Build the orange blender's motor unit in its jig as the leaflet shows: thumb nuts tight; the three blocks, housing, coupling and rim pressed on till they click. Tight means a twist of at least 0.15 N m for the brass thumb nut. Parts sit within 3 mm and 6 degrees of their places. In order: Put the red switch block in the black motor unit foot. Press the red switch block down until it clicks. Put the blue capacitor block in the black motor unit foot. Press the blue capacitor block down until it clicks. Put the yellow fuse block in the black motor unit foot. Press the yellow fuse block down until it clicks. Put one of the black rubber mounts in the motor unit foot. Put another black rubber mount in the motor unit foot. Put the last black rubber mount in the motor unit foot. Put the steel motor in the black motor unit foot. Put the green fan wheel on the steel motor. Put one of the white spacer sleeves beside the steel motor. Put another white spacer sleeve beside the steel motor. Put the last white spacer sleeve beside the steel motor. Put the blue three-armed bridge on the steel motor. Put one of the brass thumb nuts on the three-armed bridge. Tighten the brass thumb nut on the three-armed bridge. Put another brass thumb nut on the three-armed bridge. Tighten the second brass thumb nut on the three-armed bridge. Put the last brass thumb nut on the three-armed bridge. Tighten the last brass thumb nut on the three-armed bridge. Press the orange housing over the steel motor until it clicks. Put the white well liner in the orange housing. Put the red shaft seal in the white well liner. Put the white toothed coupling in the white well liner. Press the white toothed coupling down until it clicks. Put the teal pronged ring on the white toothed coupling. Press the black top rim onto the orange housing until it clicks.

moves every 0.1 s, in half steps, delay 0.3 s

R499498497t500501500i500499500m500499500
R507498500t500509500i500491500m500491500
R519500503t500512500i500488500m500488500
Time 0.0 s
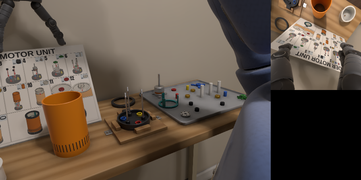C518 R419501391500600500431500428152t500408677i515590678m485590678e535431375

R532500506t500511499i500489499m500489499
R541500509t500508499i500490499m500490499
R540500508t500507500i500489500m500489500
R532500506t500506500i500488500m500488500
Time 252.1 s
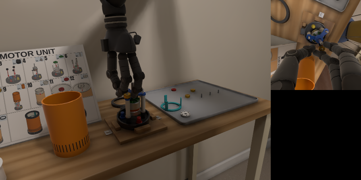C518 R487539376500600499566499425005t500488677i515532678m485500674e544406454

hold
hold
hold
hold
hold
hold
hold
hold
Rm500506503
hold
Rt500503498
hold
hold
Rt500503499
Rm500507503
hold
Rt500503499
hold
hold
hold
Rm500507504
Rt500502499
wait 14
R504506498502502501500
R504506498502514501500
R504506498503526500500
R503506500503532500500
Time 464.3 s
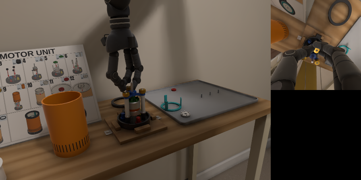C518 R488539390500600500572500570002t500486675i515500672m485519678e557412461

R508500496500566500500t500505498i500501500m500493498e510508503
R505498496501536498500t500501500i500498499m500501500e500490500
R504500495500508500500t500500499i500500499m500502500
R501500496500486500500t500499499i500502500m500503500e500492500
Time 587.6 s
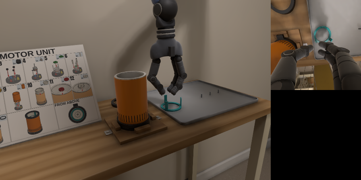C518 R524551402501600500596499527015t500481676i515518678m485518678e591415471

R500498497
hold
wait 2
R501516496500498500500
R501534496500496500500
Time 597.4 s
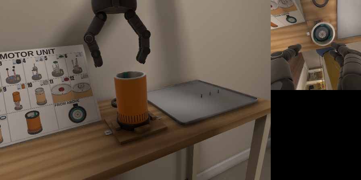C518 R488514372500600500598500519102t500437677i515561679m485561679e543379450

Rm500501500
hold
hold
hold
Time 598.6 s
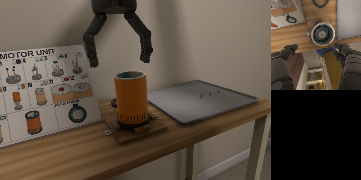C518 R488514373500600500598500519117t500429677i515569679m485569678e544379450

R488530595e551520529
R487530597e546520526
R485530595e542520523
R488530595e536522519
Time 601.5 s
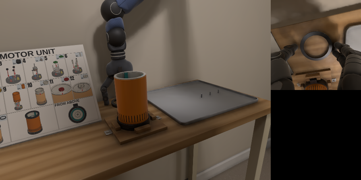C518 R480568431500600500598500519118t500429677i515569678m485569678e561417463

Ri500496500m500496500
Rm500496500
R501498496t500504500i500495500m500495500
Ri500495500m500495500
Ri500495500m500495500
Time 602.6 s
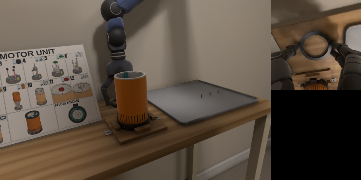C518 R480568431500600500598500519102t500436676i515560678m485560678e561417463

Rt500509501i500495501m500494501
Rt500509501
Rt500510500i500492500m500492500
Rt500509500
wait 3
R500484497
R500468497
R500448497
R500428497
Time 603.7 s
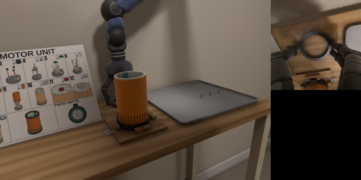C518 R480568431500600500598500519100t500437676i515559678m485559678e561417463

R500410497
R500400497
R500396497e522434504
R501396496e516434499
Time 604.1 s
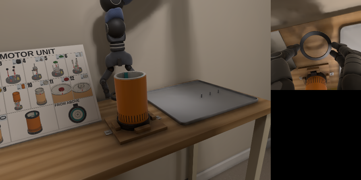C518 R480557431500600500598500519100t500437676i515559678m485559678e564411464

R501396486e514440498
R505406472e512450497
R513438441e505466496
R522470412e489488495
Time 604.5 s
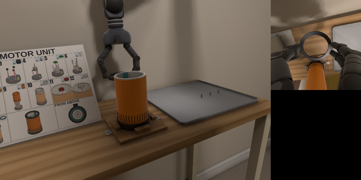C518 R480535431499600500598501519100t500437676i515559678m485559678e569396464

R525486397e477500494
R525490397e473502493
R525494397e468502489
R525492397e465500487
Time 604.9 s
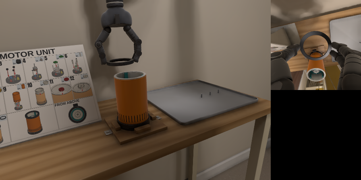C518 R483521419499600501598500519100t500437676i515559678m485559678e570388463

R525492404e465502487
R522492415e467502488
R516494433e473504490
R510496455e485504497
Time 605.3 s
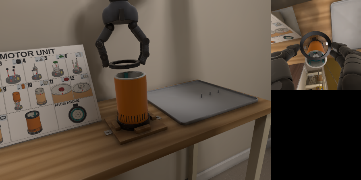C518 R489520396500600501598500519100t500437676i515559678m485559678e562387460

R506498477e497504500
hold
hold
R500496497
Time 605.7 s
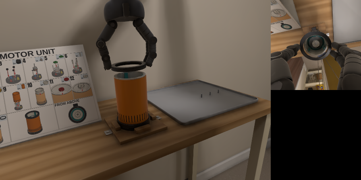C518 R493519382500600501598500519100t500437676i515559678m485559678e554387457

hold
hold
hold
R501512496
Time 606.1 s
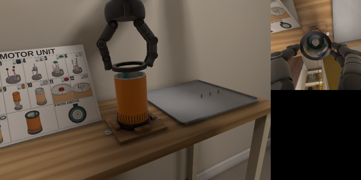C518 R493519382500600500598500519100t500437676i515559678m485559678e554387457

R499526494
R499524494
R500516497
R501512496
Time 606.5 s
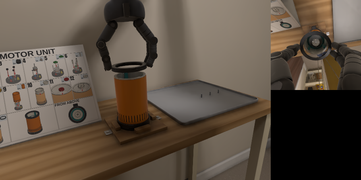C518 R493520381500600500598500519100t500437676i515559678m485559678e553388457

R501510496
R501506496
hold
hold
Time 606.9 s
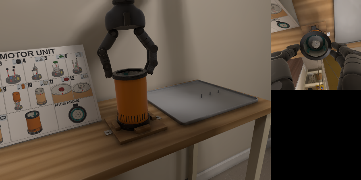C518 R493525381500600500598500519100t500437676i515559678m485559678e552392457

Rt500519500i500486500m500486500
Rt500532498i500476499m500476499
Rt500540495i500470497m500470497
Ri500470497m500470497
Rt500540494i500468497m500468497
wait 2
R501506496
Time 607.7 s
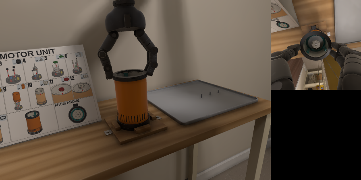C518 R493525381500600500598500519097t500438677i515558678m485558678e552393457

R501514496
R501518496
R501522496500500500500
R501522496
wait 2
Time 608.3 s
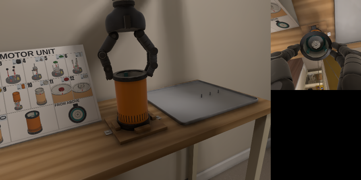C518 R493526381500600500598500519097t500439676i515559678m485558678e552394457

R501520496
R501524496
hold
hold
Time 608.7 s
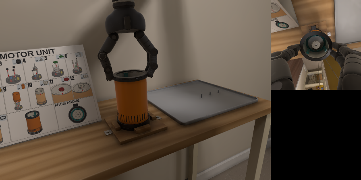C518 R493527381500600500598500519097t500439676i515559678m485558678e552394457

hold
R502520497
R502524497
hold
hold
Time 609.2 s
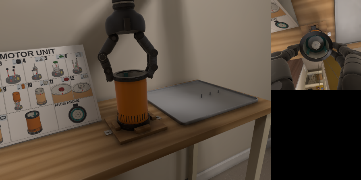C518 R493527381501600500598499519097t500439676i515559678m485559678e551395457

hold
R501512496
R501504496e506500505
R501496496
R501490496
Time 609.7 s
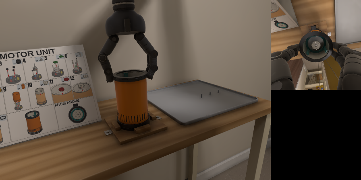C518 R493528381500600500598500519097t500439676i515559678m485558678e551395457

hold
hold
hold
R500496497
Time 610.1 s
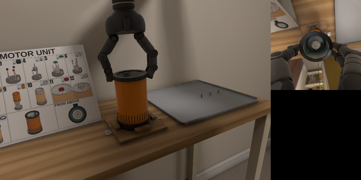C518 R493527381501600500598499518097t500439676i515559678m485558678e551394457

R500498497
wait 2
Rt500520499i500483499m500484499
Rt500499500i500499500m500499500
Rt500499500i500501500m500501500
R500498497t500498500i500503500m500503500
Rt500498500i500504500m500504500
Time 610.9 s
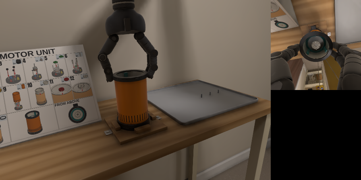C518 R493528381500600500598499519098t500439676i515559678m485559678e551394457

Rt500493500i500508500m500508500
Rt500491500i500509500m500509500
Rt500494500i500505500m500506500
Rt500498500i500502500
hold
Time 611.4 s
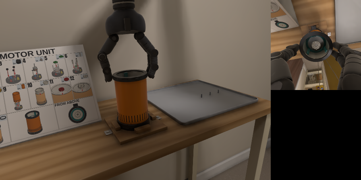C518 R493527381500600500598500519108t500434676i515564678m485564678e552394457

hold
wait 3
R501478496
R501454496
R501430491
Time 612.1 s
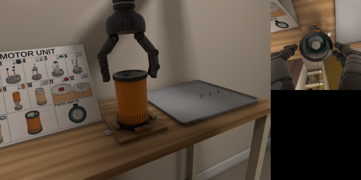C518 R493528381500600500598500519118t500429676i515570678m485570678e552394457

R503414485e520438497
R509408477e517432493
R512414469e514440491
R511434471e510456493
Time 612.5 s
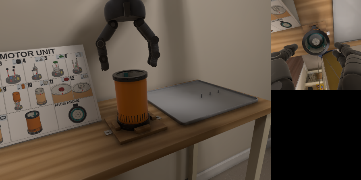C518 R493516380500600500598500519118t500429676i515570678m485570678e554388457

R506456477e508472496
R504478488
R501492496
hold
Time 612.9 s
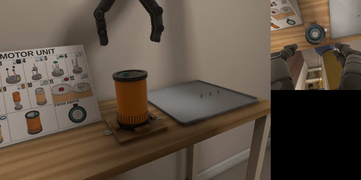C518 R496500375499600500598501519119t500429676i515570678m485570678e556374455

hold
hold
hold
hold
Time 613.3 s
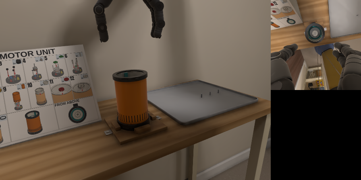C518 R496498375500600500598500519119t500429676i515570678m485570678e556372454

R499498494
hold
hold
hold
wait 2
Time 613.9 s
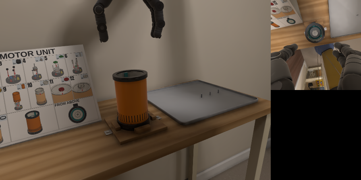C518 R496498374500600500598500519119t500429676i515570678m485570678e555372454

hold
hold
hold
hold
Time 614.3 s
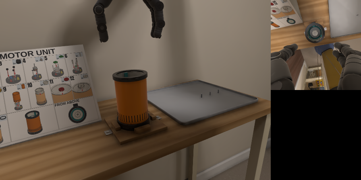C518 R496498374500600500598500519119t500429676i515570678m485570678e555372454

hold
hold
hold
hold
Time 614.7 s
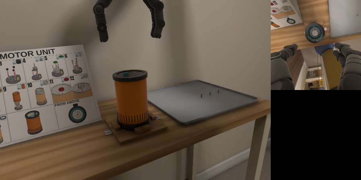C518 R496498374500600500598500519119t500429676i515570678m485570678e555372454

done
